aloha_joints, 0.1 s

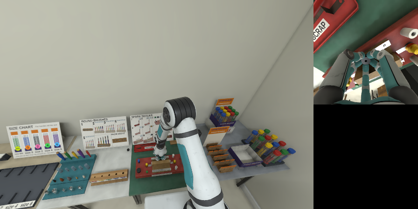R joints -13 41 121 0 19 -166, 471 98 80, -1 -1 -100, -100 0 1, 18, tips 0 -16 146, 17 -5 146, 10 14 146, -10 14 146, -16 -5 146. Torso joints 756. Base. Camera 29 178 958, 80 -9 -60, -11 -99 0
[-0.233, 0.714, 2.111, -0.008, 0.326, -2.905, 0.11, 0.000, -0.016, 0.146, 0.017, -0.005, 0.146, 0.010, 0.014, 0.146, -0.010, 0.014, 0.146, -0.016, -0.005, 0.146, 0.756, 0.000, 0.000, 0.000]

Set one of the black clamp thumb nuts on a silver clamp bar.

[-0.233, 0.722, 2.109, -0.008, 0.318, -2.905, 0.02, 0.000, -0.005, 0.140, -0.001, 0.002, 0.136, -0.001, -0.002, 0.135, 0.002, 0.001, 0.136, 0.002, -0.001, 0.136, 0.756, 0.000, 0.000, 0.000]
